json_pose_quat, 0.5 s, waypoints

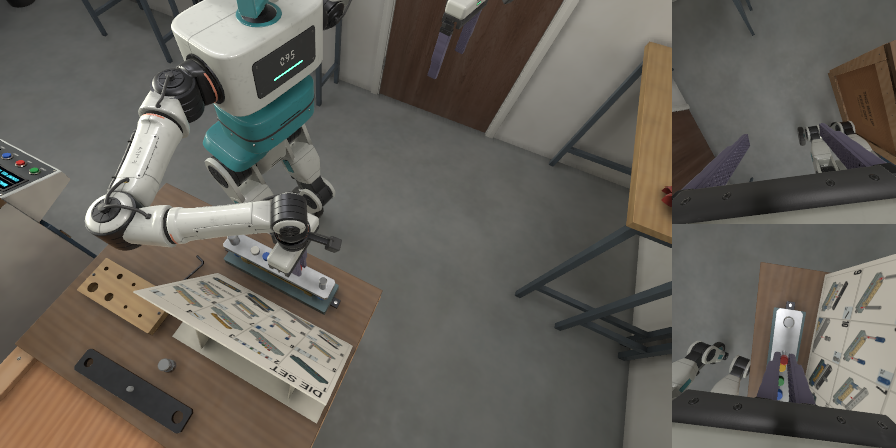R 446 -301 142, -1 1 -100, 22 -98 -1, 14. L 407 330 346, 0 0 -100, 0 -100 0, 128. Base. Camera 686 -488 910, -28 38 -88, 76 64 4
{"right": {"position": [0.446, -0.301, 0.142], "rotation": [0.004, -0.994, -0.111, 0.003], "gripper": 0.014}, "left": {"position": [0.407, 0.330, 0.346], "rotation": [0.000, 1.000, 0.000, 0.000], "gripper": 0.128}, "base": [0.000, 0.000, 0.000]}

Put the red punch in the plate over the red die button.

{"right": {"position": [0.446, -0.301, 0.113], "rotation": [0.003, -0.994, -0.110, 0.002], "gripper": 0.000}}
